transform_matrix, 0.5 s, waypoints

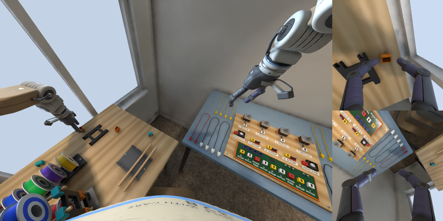R 417 -270 1106, 17 0 -99, -28 96 -5, 52, tips 0 -34 146, 0 34 147. L 462 549 831, 12 12 -99, 73 66 17, 44, tips 0 30 146, 0 -30 147. Base. Camera 99 4 1400, 67 2 -74, 3 -100 0
right matrix: -0.944 -0.283 0.170 0.417 -0.287 0.958 -0.002 -0.270 -0.163 -0.050 -0.985 1.106; gripper: 0.052; thumb: 0.000 -0.034 0.146; index: 0.000 0.034 0.147
left matrix: -0.668 0.734 0.124 0.462 0.744 0.657 0.117 0.549 0.005 0.171 -0.985 0.831; gripper: 0.044; thumb: 0.000 0.030 0.146; index: 0.000 -0.030 0.147
base: 0.000 0.000 0.000

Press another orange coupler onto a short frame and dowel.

right matrix: -0.944 -0.283 0.171 0.417 -0.287 0.958 -0.002 -0.270 -0.163 -0.051 -0.985 1.107
left matrix: -0.661 0.739 0.132 0.462 0.750 0.651 0.115 0.549 -0.001 0.175 -0.985 0.811; gripper: 0.024; thumb: 0.000 0.018 0.146; index: 0.000 -0.021 0.147
